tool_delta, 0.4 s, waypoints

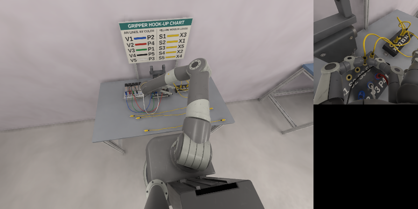R 54 826 721, 47 60 64, 80 2 -60, 5, tips 0 -17 159, 30 125 157, 0 11 161, -30 125 156. Base. Camera 1762, 0 86 52, 100 0 0

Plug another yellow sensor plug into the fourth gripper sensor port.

R493500506500501500495t500511494i500500500m500485491r500500500 B500500500
